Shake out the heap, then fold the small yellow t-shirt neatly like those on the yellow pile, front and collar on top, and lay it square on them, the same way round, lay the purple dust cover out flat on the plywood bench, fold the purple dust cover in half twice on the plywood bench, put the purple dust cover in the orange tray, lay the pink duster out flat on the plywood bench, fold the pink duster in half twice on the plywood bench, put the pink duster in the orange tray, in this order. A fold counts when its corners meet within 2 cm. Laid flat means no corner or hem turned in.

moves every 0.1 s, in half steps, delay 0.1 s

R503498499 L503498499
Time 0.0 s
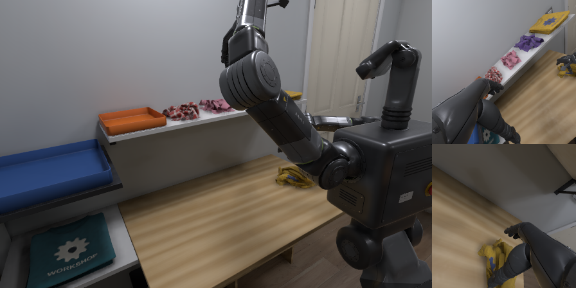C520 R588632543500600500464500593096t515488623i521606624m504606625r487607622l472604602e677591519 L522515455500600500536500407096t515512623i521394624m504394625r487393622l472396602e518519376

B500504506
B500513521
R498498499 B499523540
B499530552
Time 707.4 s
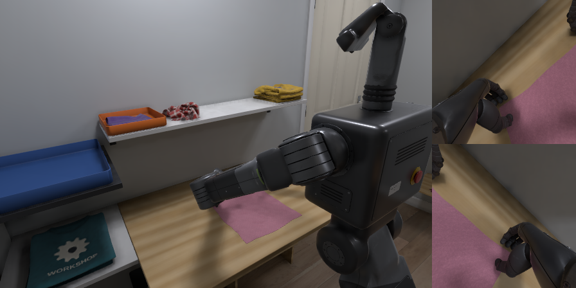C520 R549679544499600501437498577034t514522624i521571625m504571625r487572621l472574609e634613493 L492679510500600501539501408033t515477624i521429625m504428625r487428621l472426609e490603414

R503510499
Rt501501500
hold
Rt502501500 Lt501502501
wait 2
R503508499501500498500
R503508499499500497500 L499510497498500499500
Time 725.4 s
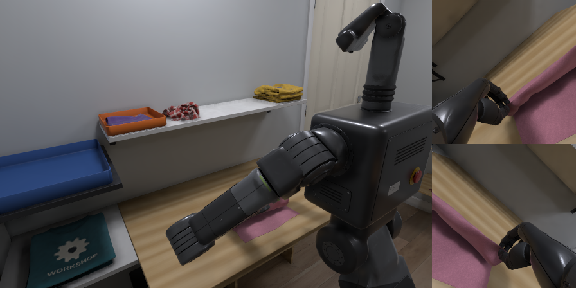C520 R575660497484596521442474577000t516542622i521557625m505557625r487552622l472555609e676620475 L517663462489597523541526412000t515458623i521443626m504445625r487450622l472447609e480609370

R477458538e476490528 L485472524
R476462539e474490527 L487474525
R474470543e473490526 L487476525
R473478544 L487480525
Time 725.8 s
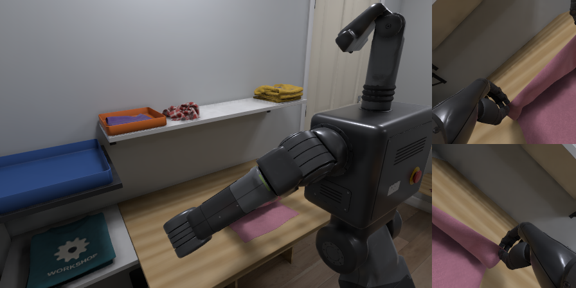C520 R570652504484597521442474577000t516542622i521557625m505557625r487552622l472555609e671618481 L514658466489597523541526412000t515458623i521443626m504445625r487450622l472447609e479607374

R470488545 L487482525e493488519
R470492545 L488484523
R477496538 L490488517
R483498527 L493492512
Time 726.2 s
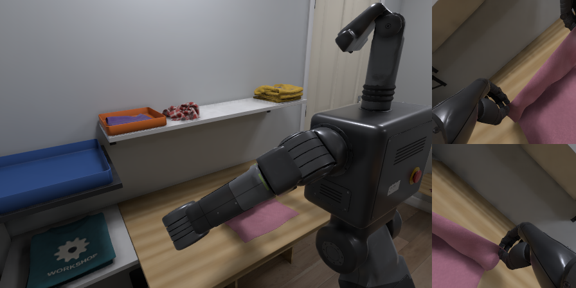C520 R564649514485597521442474577000t516542622i521557625m505557625r487552622l472555609e665616485 L512654472489597523541526412000t515458623i521443626m504445625r487450622l472447609e477605377

R492498514 L497496505
hold
hold
hold
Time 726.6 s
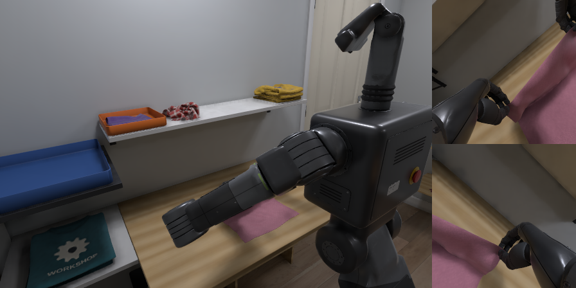C520 R561649517484597521442474577000t516542622i521557625m505557625r487552622l472555609e663616486 L511653473489597523541526412000t515458623i521443626m504445625r487450622l472447609e477604378

hold
hold
R502498497
L502498497
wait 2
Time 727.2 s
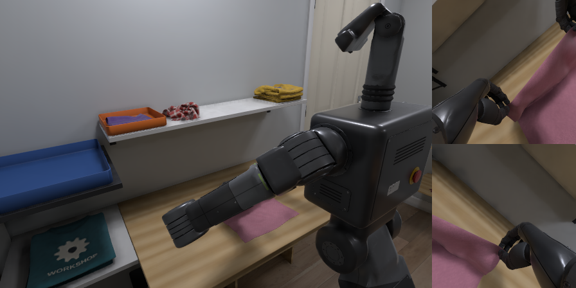C520 R561649517484597521442474577000t516542622i521557625m505557625r487552622l472555609e663616486 L511653473489597523541526412000t515458623i521443626m504445625r487450622l472447609e477605378

hold
R508502491 L502500497
R514506481 L502502492
R523510470 L506506487
R526512465 L509508485
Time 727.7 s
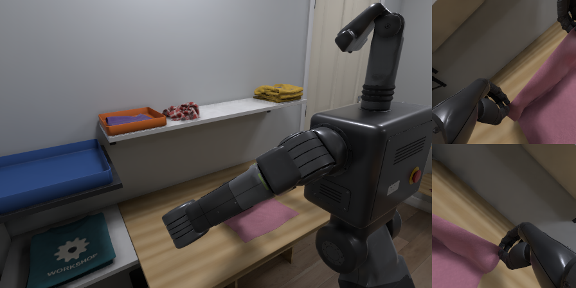C520 R563650515484597521442474577000t516542622i521557625m505557625r487552622l472555609e664617485 L511654472489597523541525412000t515458623i521443626m504445625r487450622l472447609e477605378

R526518462 L511512481
R524522465e524504484 L511514478
R523526467e522504483 L511518478
R523528467e521506480 L514520478
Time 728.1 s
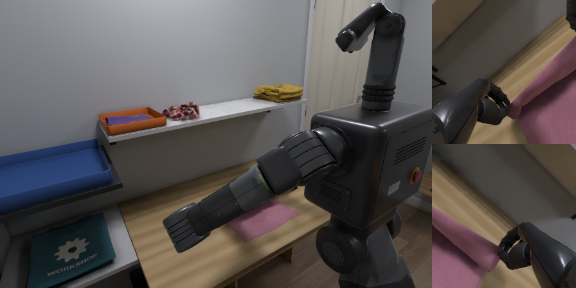C520 R568654508484596521442474577000t516542622i521557625m505557625r487552622l472555609e669618481 L513656469489597523541526412000t515458623i521443626m504445625r487450622l472447609e478606375

R520532468e520508479 L515524476
R519534469 L513528475
R518538474 L513530475
R517538475 L512530477
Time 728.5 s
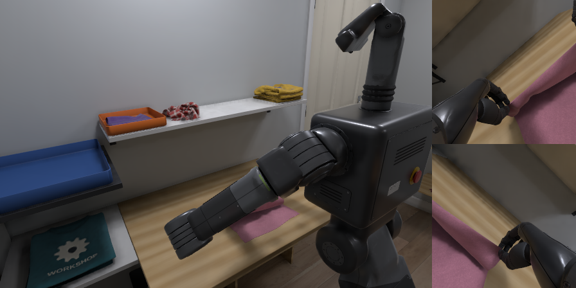C520 R572660502484596521442474577000t516542622i521557625m505557625r487552622l472555609e673619477 L516661464489597523541526412000t515458623i521443626m504445625r487450622l472447609e479608372

R516538477 L512534480
R515538479 L511536481e508510491
R512532484 L509530485
R508524491 L507520488
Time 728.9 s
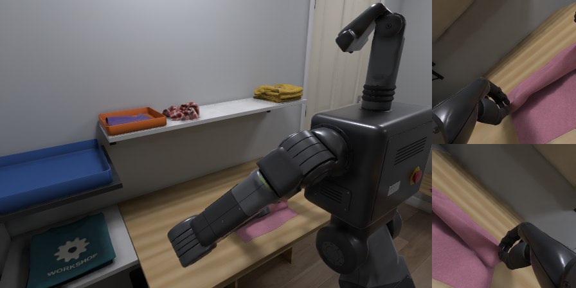C520 R575668497484596521442474577000t516542622i521557625m505557625r487552622l472555609e676621472 L518669460489597523541526412000t515457623i521443626m504445625r487450622l472447609e481611369

R503512495
L499502497
hold
hold
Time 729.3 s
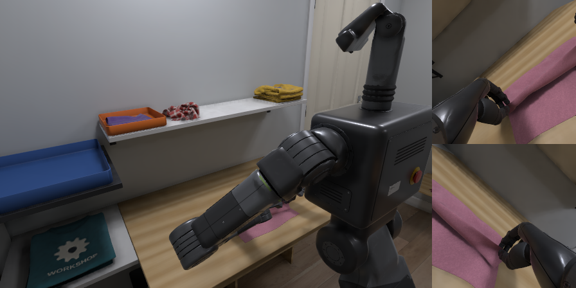C520 R576672495484596521442474577000t516542622i521557625m505557625r487552622l472555609e677622471 L519671458489597523541526412000t515457623i521443626m504445625r487450622l472447609e482612369

hold
R506500494501502503500 L502502497502500501500
R508502486502502504500 L505504491506500501500
R514506478507500504500 L509508485510500504500
R516508474509500505500 L511510481511500505500
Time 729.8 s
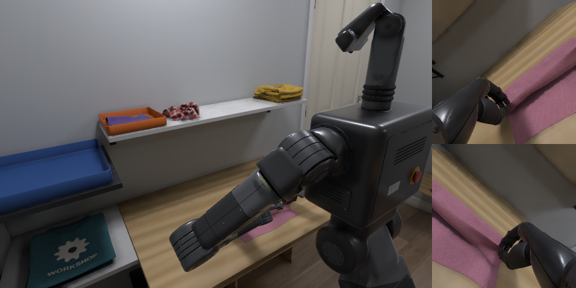C520 R577672494483596522443472577000t516542622i521557625m505557625r487552622l472555609e678622469 L520672457488596526541528413000t515457622i521443626m504445625r487450622l472447609e483612368

R519512472509500508500 L511512481510500506500
R518512471509500508500 L511514481510500506500
R517514473509500508500e519502476 L511516481511500505500
R515516476509500508500 L511516481511500505500
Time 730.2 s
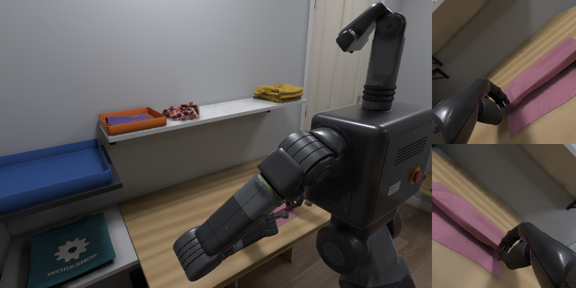C520 R580674488478593529444464575000t516542622i521557625m505557625r487552622l472555609e682623463 L522675454484593533539536416000t515457622i521443626m504445625r487450622l472447609e485615364

R513516482509500505500 L508512486510500504500
R508512486505500503500 L506508490505500503500
R504506493 L503504495503500502500
hold
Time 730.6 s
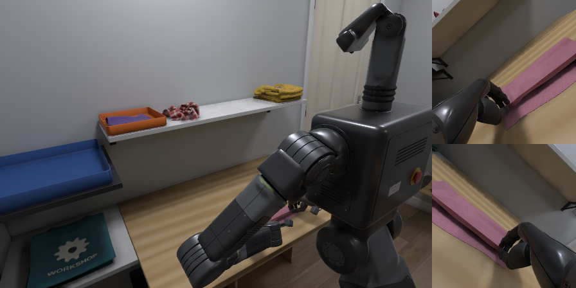C520 R583677484475591533446458573000t516542622i521557625m505557625r487552622l472555609e685624459 L524677451482591538538542418000t515457622i521443626m504445625r487450622l472447609e487617361

hold
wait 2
R498498503 L496500502
R499498506 L495500504
hold
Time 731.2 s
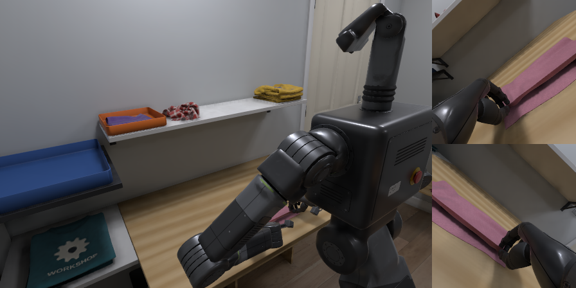C520 R583677484475591533446458573000t516542622i521557625m505557625r487552622l472555609e685624459 L524677451482590539538543418000t515457622i521443626m504445625r487450622l472447609e488617360

hold
hold
R501500498493500496500 L501500498491500495500
R503500495486500489500t501508497i500494498r500502500l500501500 L500500496482500491500t502491497i499509497m500503499r500499500l500499500e487488513
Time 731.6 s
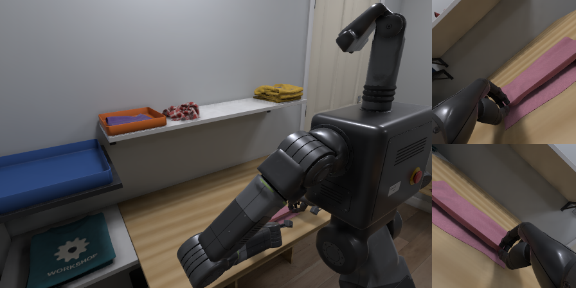C520 R582677485475591533446458573000t516542622i521557625m505557625r487552622l472555609e685624459 L523677451482590539538543418000t515457622i521443626m504445625r487450622l472447609e488617361

R504498498479500485500t500497501i500501500m499503500r500508500l500507500 L500498496476500490500t501502500i499501499m500497500r500492500l500493501
R504498498476500481500t499492502i500503500r500508500l500506500 L500498496474500489500t500506502i500499500l500493500
R504496498476500481500t499485502i500509500m500510500r500509500l500509500 L500496496472500488500t500513502i500493500m500492500r500488500l500491500
R503494495475500483500t499491502i500504501m500503501r500504500l500504500 L502494497473500486500t500508502i500496500m500497500r500496500l500495500
